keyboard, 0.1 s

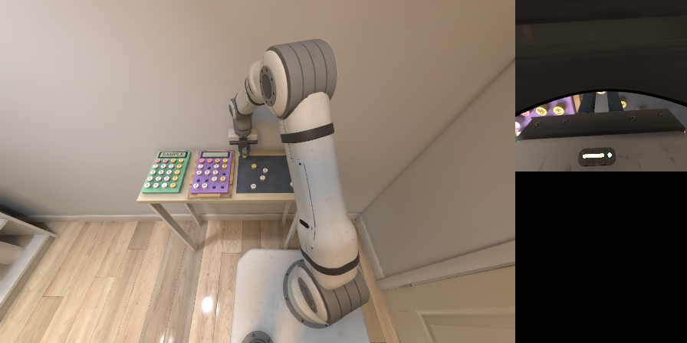R -57 587 560, 0 100 1, 100 0 5, 19. Camera 628, 0 79 62, 100 0 0

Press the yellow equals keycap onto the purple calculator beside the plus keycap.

> a4 r8 s9 q8 x10
